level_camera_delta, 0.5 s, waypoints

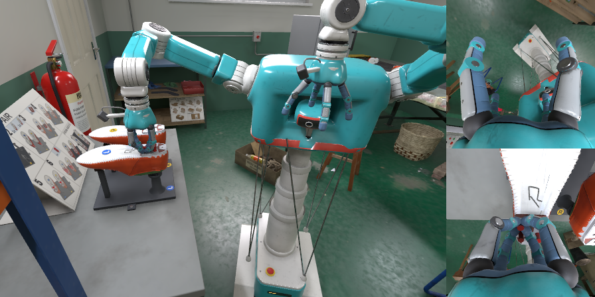R -217 350 587, -1 100 0, 50 0 87, 5, tips 0 -9 122, 9 0 122, 0 9 122, -9 0 122. L 229 209 532, 0 100 0, -99 0 16, 126, tips 0 73 123, 73 0 123, 0 -73 123, -73 0 123. Base. Camera 535, 1 51 86, 100 -2 0

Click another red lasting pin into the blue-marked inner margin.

R499500502500500500505t500498500i502500500m500502500r498500500 L499500500 B500500500
